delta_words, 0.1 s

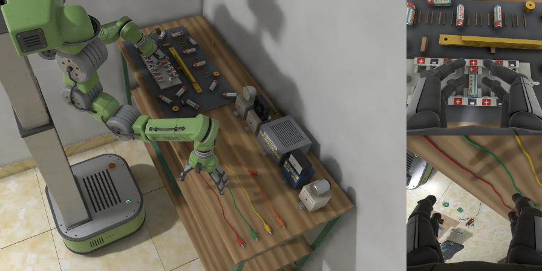R 70 1114 681, 6 99 -10, 92 -9 -38, 126, tips 18 -74 147, 18 74 147, -18 74 147, -18 -74 147. L -119 1137 1343, 53 80 28, 46 0 -89, 30, tips 18 23 147, 18 -23 146, -18 -23 147, -18 23 146. Base. Camera 1206, 5 78 62, 100 -6 0

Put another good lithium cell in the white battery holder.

R right 0 L right 37 up 13 near 17 ccw 6 close 1t500499500i500500500m500501500r500500500 B500500500
